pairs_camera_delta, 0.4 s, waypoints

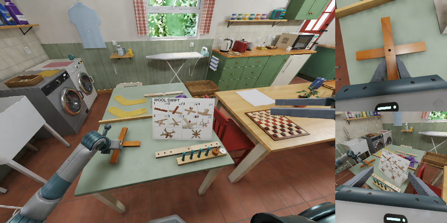R 399 -19 405, -67 -5 74, 73 -26 63, 128. L -324 237 723, -1 42 91, 100 -1 2, 35. Base. Head -10 40. Camera 681, 0 -76 -65

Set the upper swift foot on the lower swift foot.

R: position x=+0 y=+0 z=+0 rotation rx=+0.1 ry=+0.0 rz=+0.0 | L: position x=+0 y=+10 z=+8 rotation rx=+0.1 ry=+0.0 rz=+0.0 grip=-10 | base forward=+0 left=+0 turn_left=+0.0 | head pan=-0.1 tilt=-0.1
